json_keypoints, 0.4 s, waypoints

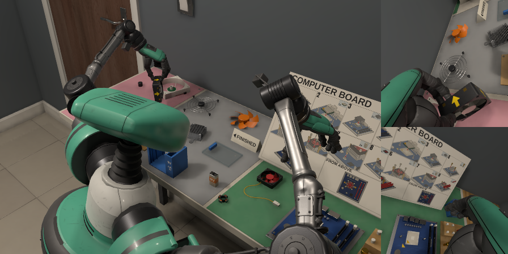R 501 -103 279, -1 0 -100, 100 0 -1, 96, tips 15 -12 123, 21 106 124, 4 106 125, -13 107 122, -28 104 102. L 409 672 125, 1 0 -100, -88 48 -1, 18, tips 15 -29 124, 24 -62 125, 6 -63 125, -10 -40 60, -21 -40 54. Base. Camera -46 -697 901, 32 75 -58, 91 -41 -3
{"right": {"points": [502.1, -102.3, 399.0, 443.3, -102.7, 279.4, 559.3, -102.5, 278.6], "thumb": [15.0, -12.0, 123.1], "index": [21.1, 105.6, 124.2], "middle": [3.9, 106.3, 125.3], "ring": [-12.5, 106.7, 121.6], "little": [-28.1, 104.4, 102.2]}, "left": {"points": [407.7, 672.3, 245.5, 392.2, 681.6, 125.3, 425.9, 663.3, 125.7], "thumb": [15.4, -28.9, 124.3], "index": [24.1, -61.5, 125.4], "middle": [6.5, -63.0, 124.9], "ring": [-9.7, -40.1, 59.8], "little": [-20.7, -40.0, 54.1]}, "base": [0.0, 0.0, 0.000]}

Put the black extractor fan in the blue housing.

{"right": {"points": [502.1, -102.7, 398.9, 443.3, -103.0, 279.3, 559.3, -102.9, 278.5]}, "left": {"points": [407.8, 671.9, 314.6, 398.5, 677.6, 194.6, 419.1, 666.4, 194.7], "thumb": [18.2, -57.2, 113.1], "index": [21.3, -46.3, 119.7], "middle": [5.6, -49.3, 119.1], "ring": [-9.7, -41.0, 57.4], "little": [-20.8, -39.9, 52.3]}}
